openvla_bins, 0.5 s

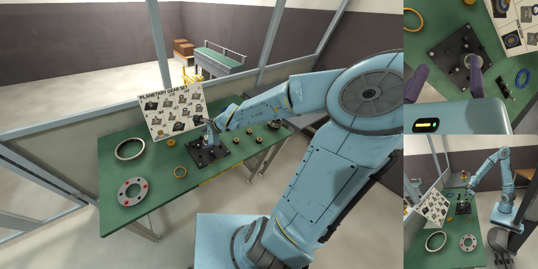R 10 -15 636, -54 23 81, -7 -97 24, 72. Base. Head 2 46. Camera 672, 0 -70 -72

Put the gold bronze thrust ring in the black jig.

82 136 112 100 126 186 255 128 128 128 128 128
